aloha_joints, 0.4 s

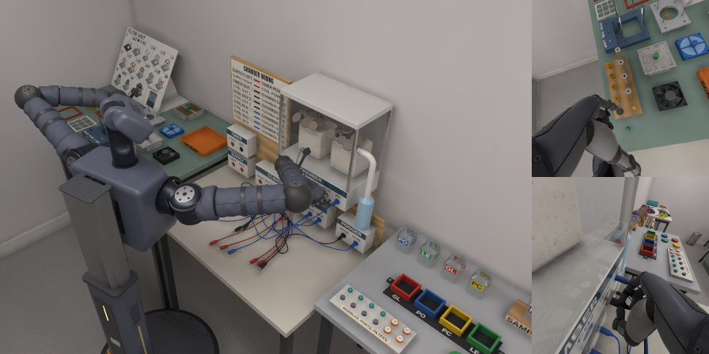R joints 107 64 -122 105 -128 92 -22, 542 -469 977, 44 -11 -89, -24 -97 0, 1, tips 17 36 105, 18 58 108, 7 45 62, -11 43 55, -22 42 50. L joints -12 115 14 126 -81 75 -42, 413 340 1057, 17 -49 -85, 0 -87 50, 72, tips 15 12 123, 16 -106 124, 6 -44 74, -10 -40 66, -21 -39 60. Torso joints 702. Base. Camera -743 -964 2133, 69 40 -61, 51 -86 1
[-0.207, 2.006, 0.242, 2.202, -1.408, 1.312, -0.740, 0.75, 0.015, 0.012, 0.123, 0.016, -0.106, 0.124, 0.006, -0.044, 0.074, -0.010, -0.040, 0.066, -0.021, -0.039, 0.060, 1.866, 1.110, -2.132, 1.838, -2.231, 1.601, -0.376, 0.01, 0.017, 0.036, 0.105, 0.018, 0.058, 0.108, 0.007, 0.045, 0.062, -0.011, 0.043, 0.055, -0.022, 0.042, 0.050, 0.702, 0.000, 0.000, 0.000]

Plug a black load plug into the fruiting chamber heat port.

[-0.219, 2.013, 0.248, 2.197, -1.405, 1.306, -0.741, 0.75, 0.015, 0.012, 0.123, 0.016, -0.106, 0.124, 0.006, -0.044, 0.074, -0.010, -0.040, 0.066, -0.022, -0.039, 0.060, 1.847, 1.065, -2.120, 1.756, -2.209, 1.583, -0.390, 0.00, 0.022, 0.061, 0.088, 0.025, 0.033, 0.088, 0.007, 0.046, 0.062, -0.011, 0.043, 0.056, -0.021, 0.042, 0.051, 0.702, 0.000, 0.000, 0.000]
